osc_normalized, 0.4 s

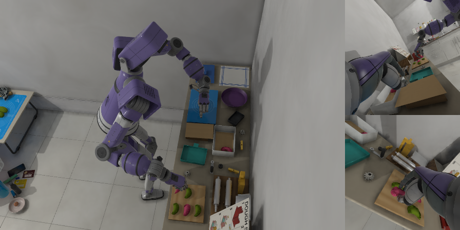R 170 -488 79, 0 0 -100, 94 -35 0, 19, tips 15 32 124, 24 66 125, 6 65 125, -10 41 63. L 398 -76 126, -22 -60 -77, 9 77 -63, 4, tips 15 -33 124, 15 -61 126, 6 -44 75, -10 -40 66. Base. Camera 74 -1239 1631, 8 62 -78, 98 -19 -5

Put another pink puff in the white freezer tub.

[0.398, 0.334, 0.121, 0.007, -0.002, 0.505, 0.64, 0.000, 0.000, 0.000, 0.000, 0.000, 0.000, 0.000, 0.000, 0.000, 0.000, 0.000, 0.000, 0.000, 0.000, 0.000, 0.000, 0.000, 0.000, 0.90, 0.000, 0.000, 0.000, 0.000, 0.000, 0.000, 0.000, 0.000, 0.000, 0.000, 0.000, 0.000, 0.000, 0.000, 0.000]
